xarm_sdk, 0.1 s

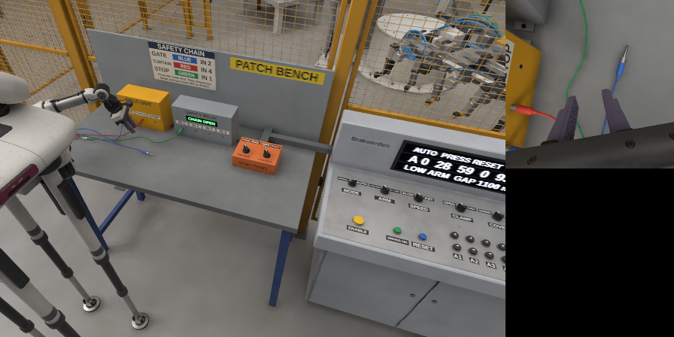R 672 -36 1010, 15 -38 -91, -92 -38 0, 34. Base. Camera -384 -934 1994, 69 18 -70, 29 -96 4
arm.set_servo_cartesian([671.8, -35.6, 1010.0, 179.8, -24.2, -67.5])
arm.set_gripper_position(266)
base.move(0.0, 0.0, 0.0)

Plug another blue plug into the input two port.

arm.set_servo_cartesian([649.7, -61.4, 1007.0, 179.8, -24.2, -83.0])
base.move(0.3, 0.0, 0.0)
